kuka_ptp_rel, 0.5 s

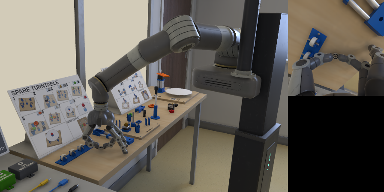R joints -92 80 -56 93 63 65 125, 403 454 819, 0 0 -100, -74 -67 0, 14, tips 0 -21 158, 30 103 172, 0 16 160, -30 103 173. Torso joints 884. Base. Camera -430 1189 1356, 61 -75 -27, -77 -64 3

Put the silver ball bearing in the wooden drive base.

PTP_REL {A1 -0.14, A2 -5.08, A3 -3.11, A4 8.41, A5 -1.20, A6 1.82, A7 -1.91}
GRIP(0.0)
SET_index({index_x 0.0, index_y -1.3, index_z 1.3})
